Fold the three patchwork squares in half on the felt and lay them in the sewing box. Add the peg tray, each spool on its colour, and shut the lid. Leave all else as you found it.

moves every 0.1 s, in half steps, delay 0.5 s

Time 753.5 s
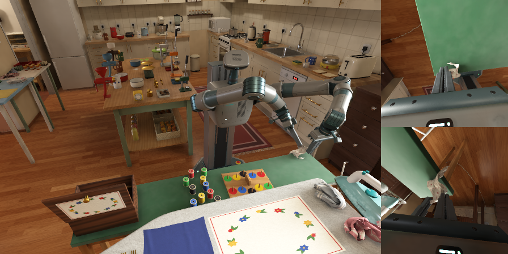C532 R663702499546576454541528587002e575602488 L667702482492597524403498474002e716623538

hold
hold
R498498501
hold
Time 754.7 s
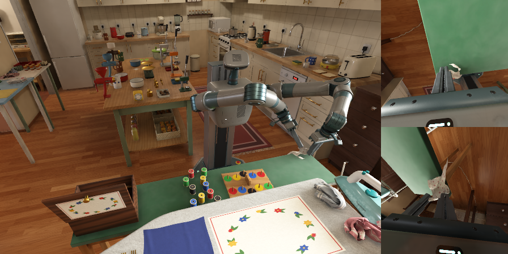C532 R665705500547576455528536589002e576609485 L669705482492597524403498474002e717625538

R498482501507512493500 L498482501
R498474501511518488500 L498476501
R498466501515524486500 L500470500
R499462498520528483500 L500464500
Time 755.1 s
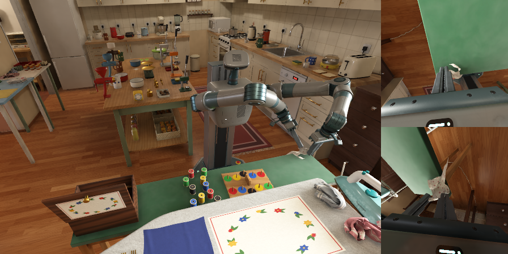C532 R665705500547576455528536589002e576609485 L669705482492597524403498474002e717625538

R499458498520532480500 L500460500e493480500
R499456498522532479500 L500458500
R500454500522532479500 L500458500
R501454497522532479500 L502458499
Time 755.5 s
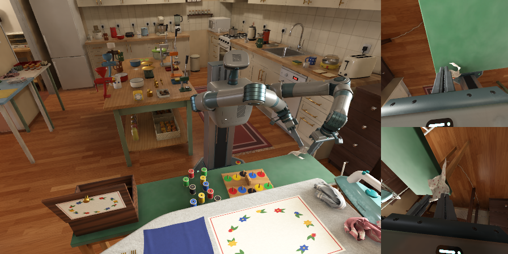C532 R665703500547576455535530589002e575608484 L669702482492597524403498474002e717625539

R501456497521532482500 L502458499
R501458494521530482500 L502458496
R503458493523530481500 L502456496
R504458491523530481500 L504456495502500499500
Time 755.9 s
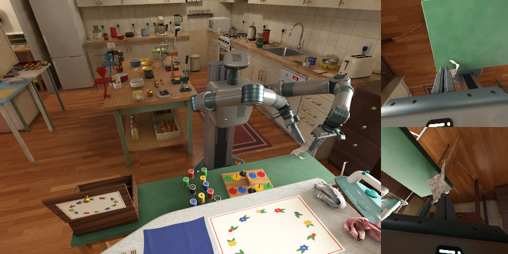C532 R665696499547576456553515583002e572608482 L669696482492597524403498474002e716622539

R504456491523530481500 L504456495
R505456492523530481500 L506456494
R505454492523530481500 L507454496
R506454494523528481500 L508454497e492478503
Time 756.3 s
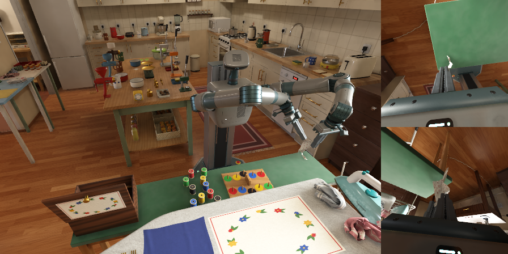C532 R665689498548577457568499574002e569608480 L670690481492597524403498474002e715619540

R505450497523528481500 L506452498
R507446500523530481500 L507452500
R507442500523530481500 L510448501
R510442501522530479500 L511450502
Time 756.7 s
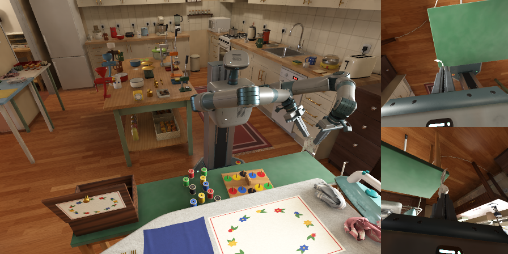C532 R666683497549577460578482560002e566608477 L671683480492596525403498474002e714617540

R508452502520524483500 L509456504
R507462503515518486500 L507466503
R502476503
hold
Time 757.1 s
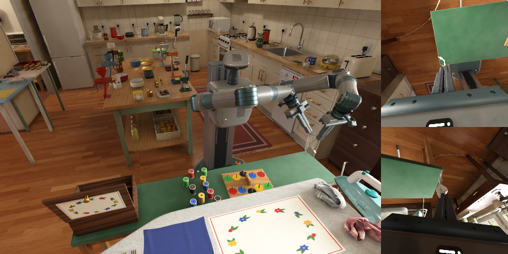C532 R668675496550577462584466543002e564608476 L673676480492597525403498474002e713613541

L498496501
hold
R498498501
hold
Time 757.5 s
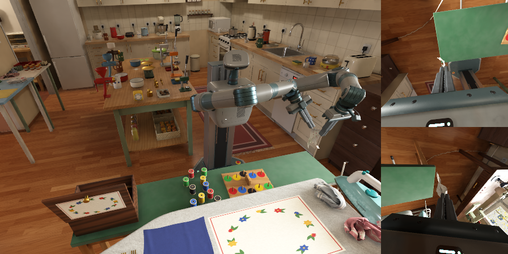C532 R669667496552577463585455527002e563607476 L675669480492597525403498474002e713611542

hold
hold
hold
hold
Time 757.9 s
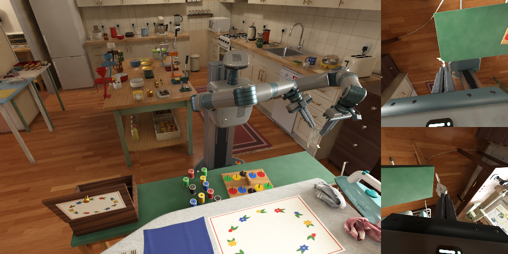C532 R670666496553576463585454526002e562606476 L675669480492596525403498474002e713610542

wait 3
R493502497 L494500499
R492506491 L492504495
R486512485499502503500 L486512490
R482518479 L483518485
R478524476499500506500 L478524483
R473528477499500506500 L473528484498500501500
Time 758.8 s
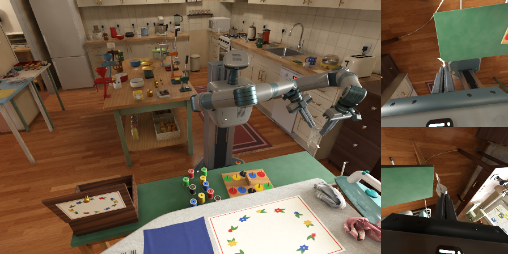C532 R670666496553576463585454526002e562607476 L675669480492596525403498474002e712610542

R469536482499500506500 L468536487
R465544486497502507500 L465544489e491512475
R462552489495502508500 L460550490
R458554486494502509500 L458554489
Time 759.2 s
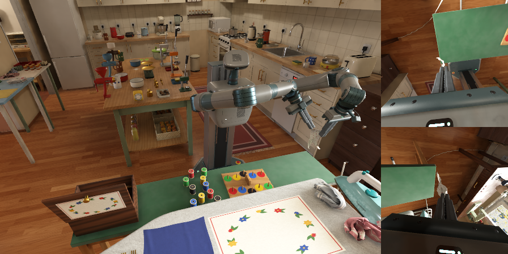C532 R668668494552577463585455526002e561607474 L673670478492596525403499474002e712611540

R456554487494502509500 L456552490
R456550487495502508500 L455548488
R455548488495502508500 L455542488
R456544490495500508500 L455540488
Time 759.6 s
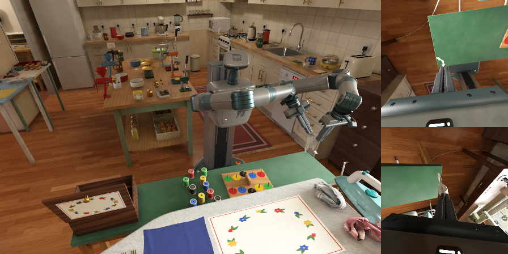C532 R664674491550578462587458526002e559610472 L669676476492597525403498474002e711613536

R456542490495500508500 L455538488
R456540490497500507500 L455538488
R455540488497502507500 L455536488e477510467
R455540488497502507500 L455536488
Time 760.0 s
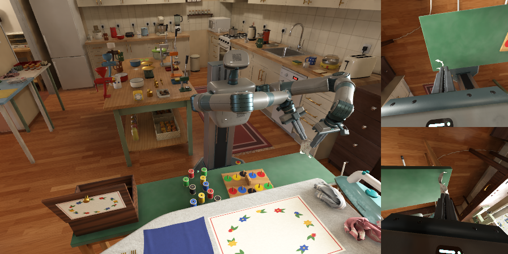C532 R658683488546579459589463527002e558612470 L663685474492597525403498474002e709615532

R453540490495502508500 L452536488
R452540488495500508500 L453534490
R455536488495500508500 L453532490
R458534489497500507500 L459530491
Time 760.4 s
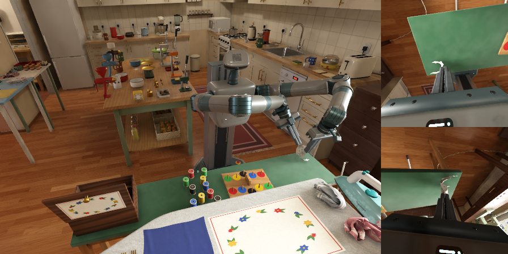C532 R651691486542580457590467527002e555614468 L655692472492597525403498474002e706618527

R467526493 L464524492
R473518496498502504500 L475516494
R485510498e499502498 L485508498
Re501496502
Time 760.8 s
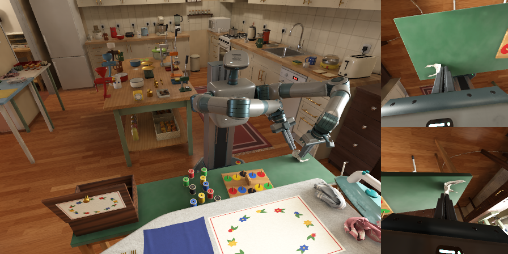C532 R644697484539580455592471527002e553617465 L648698469492597525403498474002e702619521

hold
hold
hold
hold
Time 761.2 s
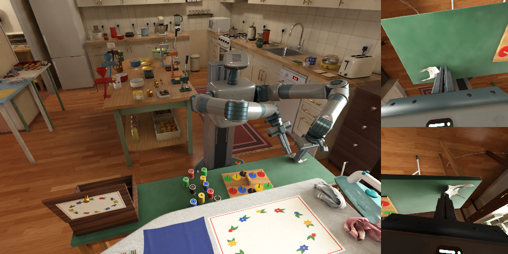C532 R638702482537581454592474528002e551619464 L643703468492597525403498474002e699621517

R501496502 L501496502
R505494504502500499500 L505492504
R511490507 L510488505
R517488508502500496500 L516486506
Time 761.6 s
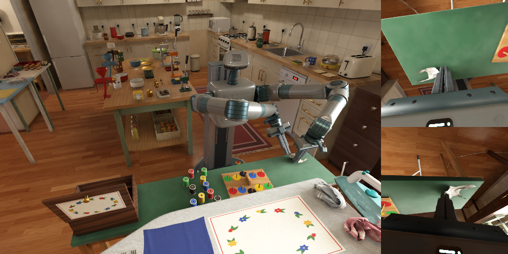C532 R637703482536581453593475527002e551618464 L642703468491597524403498474002e699622517

R523486509502498496500 L521486508
R527486509504498495500 L525486510
R527486509504500495500 L528488511e512494516
R527490509503500493500 L528488511
R527492509503500493500 L527492509
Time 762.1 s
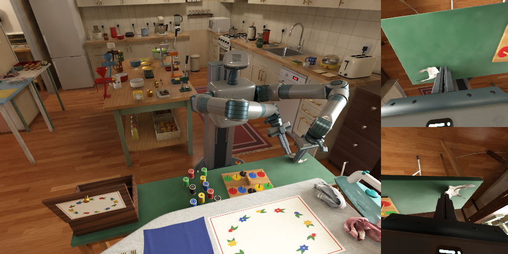C532 R638703482536581453593474527002e551618464 L643703468491597524403498474002e700621517

R527496509503500493500 L525496510
R528498511504500495500 L528498511
R528498511503498493500 L528498511
R531498511503498493500 L531498511
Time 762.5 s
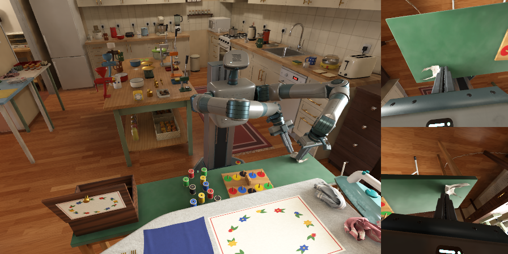C532 R642701484538581455592472527002e553618465 L647701469491597524403498474002e702621520

R530498510 L531498511
R527500509501500494500 L528498511
R524500508501500494500 L524498508
R517500508502500496500 L519498507
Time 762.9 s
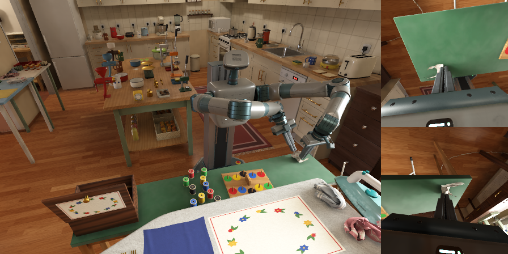C532 R647700485541580457591468527002e555619466 L651700470491597524403498474002e705620523

R511498507502500496500 L512498504
R505498504
hold
hold
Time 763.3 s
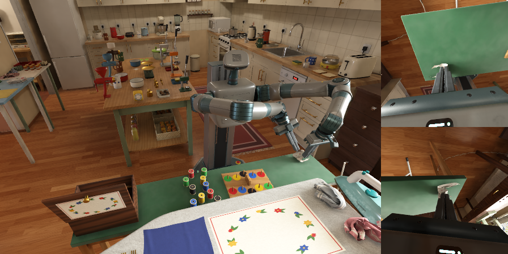C532 R652700486543580458590466527002e558621466 L657700472491597524403498474002e708621526

R498498501
hold
hold
R504498502 L503498505
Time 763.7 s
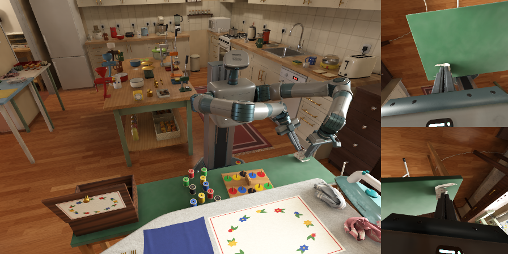C532 R655700487545579459589463527002e559622467 L659700473491597524403498474002e709622528

R512500504501500497500 L511500507
R523502509 L523502509
R531504511501500494500 L531506511
R536506512502500492500 L534508512e512504516
R536506512502500492500 L534508512e512504516
R533508510502500492500 L531508511
R528510511503500493500 L528512511
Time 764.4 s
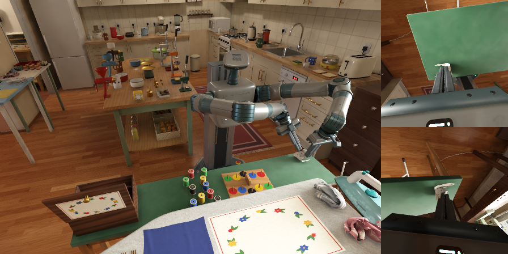C532 R656700488545579459589463527002e560623467 L660700473491597524403498474002e709622529

R525514510503500493500 L525516510
R523516509503498493500 L524518508
R520518509 L521518508
R519516507502498496500 L519518507
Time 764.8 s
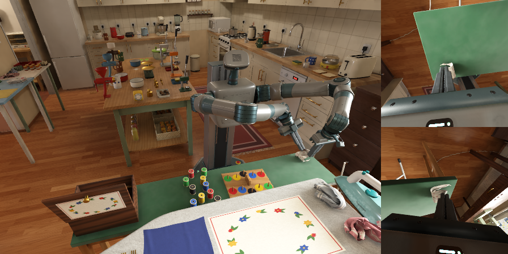C532 R662702489548578460588460526002e563625468 L666702475491597525403498474002e712623532

R513514506502500496500 L513514506
R509510504502500496500 L508510505
L504504502
hold
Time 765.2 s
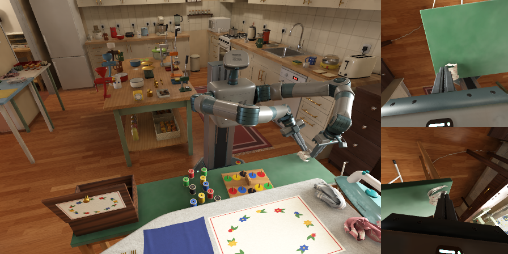C532 R666704491550577461586456525002e566629469 L670704476491597525403498474002e714624534

hold
hold
hold
hold
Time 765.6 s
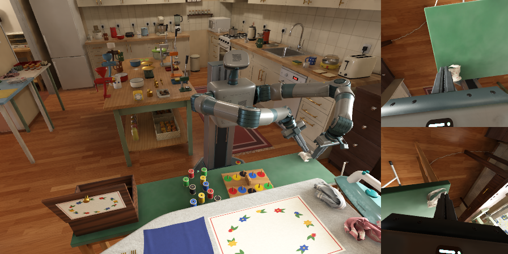C532 R669707491552577463585454525002e568632469 L673707477491597525403498474002e716626536

R495496503 L493496504
R489494505 L487494506
R481490507499500503500 L479490508
R473488510 L473488510
R470488512499500506500 L469488510
R468490513499500506500 L469488510
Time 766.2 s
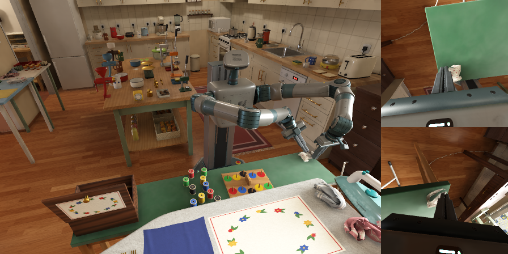C532 R669707492553576463585454525002e568632468 L674707477491597525403498474002e716627536

R470492512499500506500 L470490512
R469494510498500504500 L470492512
R469494510496502505500 L470494512
R471494511 L470496512
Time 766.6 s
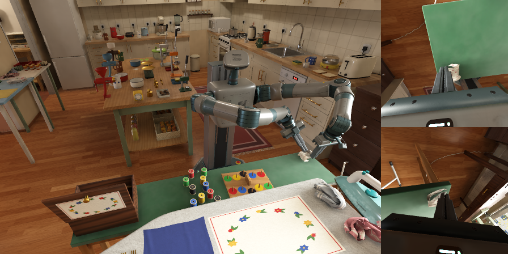C532 R667706492552577463585455526002e567631468 L671707478491597524403498474002e716626536

R476496511498502504500 L473496510
R481498507497502502500 L481496507
hold
R492498503498500501500 L492498503
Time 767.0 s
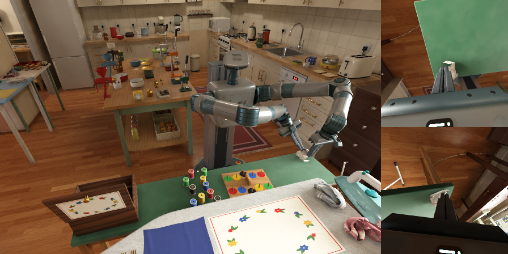C532 R662705494550578462587457526002e565629468 L667705480492597524403498474002e715625535

hold
hold
hold
hold
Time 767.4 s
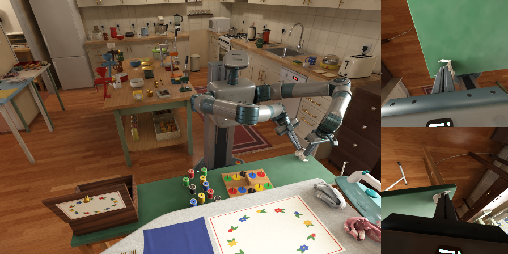C532 R659705495548578460588459526002e565627468 L663705481492597524403498474002e714624534

R501498497 L501498497
R502500492 L502498492
R505500482 L505500482e491500486
R507500477 L507500477e489500483
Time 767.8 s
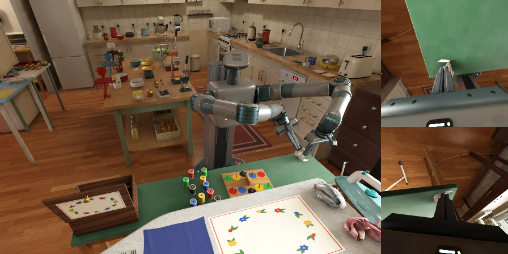C532 R658705496548578460588460526002e565627469 L662705481491597524403498474002e714624534

R507500477 L508500476e489500483
R505500482500500500510 L507500481500500500510
R504500488500500500508 L504500488500500500507
L501498494
hold
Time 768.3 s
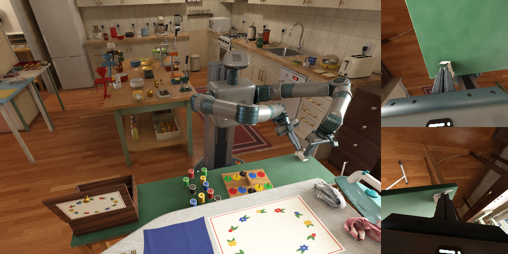C532 R659705494547578460588460526002e565627468 L663705479491597525403498474002e714624533

R498496501499500498508 L500496500499500498510
R498496501
hold
R500498500500500500500
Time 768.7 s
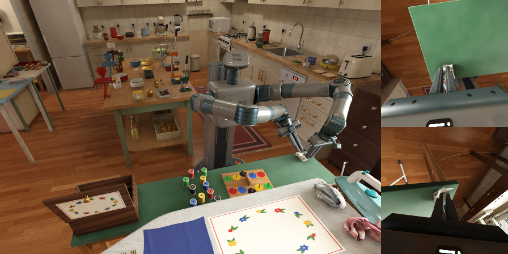C532 R660705491547579460588460526010e564627468 L664705476491596525403498474008e712624532

hold
R505496504 L504496502
R509492506501500497503 L509494504
R515488509 L516488506500500500503
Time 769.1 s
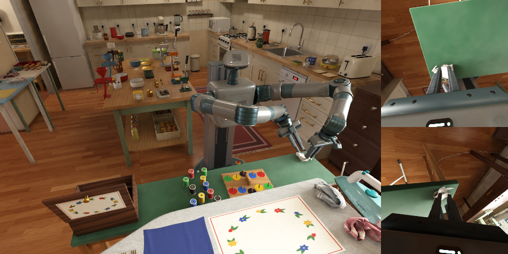C532 R660705491548578460588460526018e564628467 L664705476492597525403498474018e712624531

R521484510501500494500 L521484508500500500504
R519480512 L523480509
R515476512501500494503 L523476507500500500508
R502468511 L521466503
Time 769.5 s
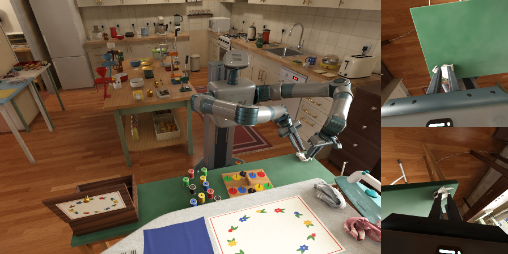C532 R661705491548578460588460526018e564628468 L665705476492597525403498474018e712624531

R490458511 L519456500499500498513
R476446511 L516442495496500498500
R468438513 L515436493494500499507e495470510
R467442511 L512440492494500499500e495476508
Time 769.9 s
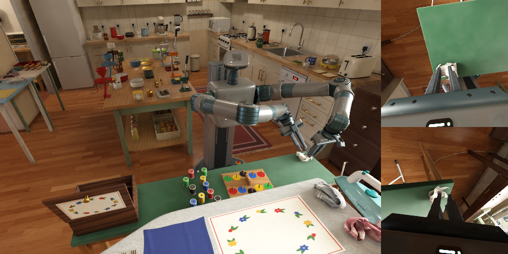C532 R664703492549578460587458526024e566627469 L668703477491597525403498474030e714624534

R471452511500500500503 L510452494e493478504
L504470495e496490500
R490484504 L501484497499500498500
hold
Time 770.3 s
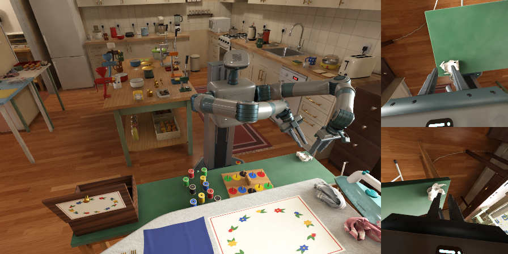C532 R663696494550577461586457526024e565624469 L672696477492597524403498474050e715622536

L498496501
hold
hold
hold
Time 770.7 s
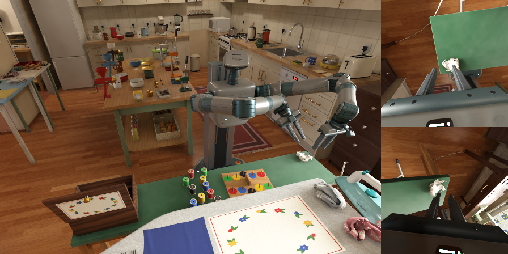C532 R659689495550577461586457526027e561618469 L673689475492597522403498474050e714618538

hold
R492498498504504500500e493498497 L503498505498500504500
R487498494509508499497 L512498511494500509500
R476496489516516499500 L522496519487500517500
R470494486523522499500 L533496526482498523500
R464492480529528498500 L539496532479498530500
R463492479534530497496 L541496535476498534500
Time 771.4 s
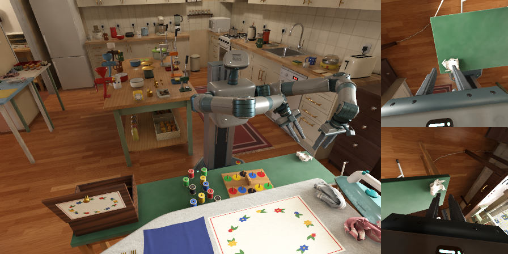C532 R659689495550577461586457526027e561618469 L674688475493597521403498474050e714618538

R467494478534532497500 L537494536476496537500
R474496481531532497500 L530494536476496537500
R483498485528530496500 L520494535479496534500
R490500488527528497497 L511496533481496533500
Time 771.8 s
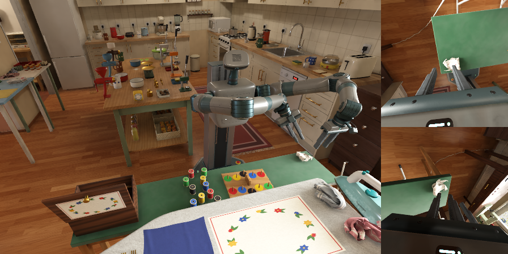C532 R656689493548580463588455516024e558618467 L677688478485598516404489475050e719621546

R494498487525526498500 L504498533483496532500
R497500488522524498500 L502500532484496534500
R499500487521524499500 L500504533484496534500
R499500487521524499497 L500506533484494534500
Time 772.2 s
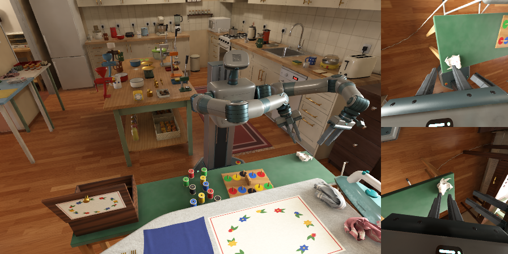C532 R651688490543585471588453492020e551621463 L683688483466594502409467476050e728630563

R499500487521524499500 L498508534484494534500
R500500488519524497500 L496508535484496534500
R500502488518524498500 L494508535484496534500
R500502488519524500496 L492508536486496535500
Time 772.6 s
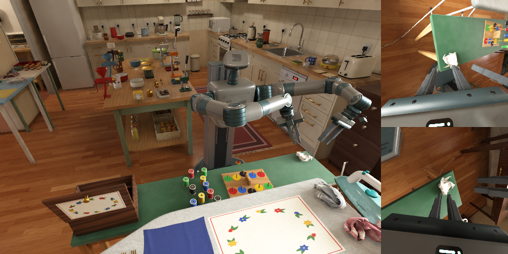C532 R650688487540589477585455472017e549624461 L685688488449586492417448478050e732638577

R500500488517524501500 L489510535486496535500
R500500488517524501500 L488510534488498534500
R501500490517524501500 L484510531489500535500
R502502492518524503500 L482510531490500537500
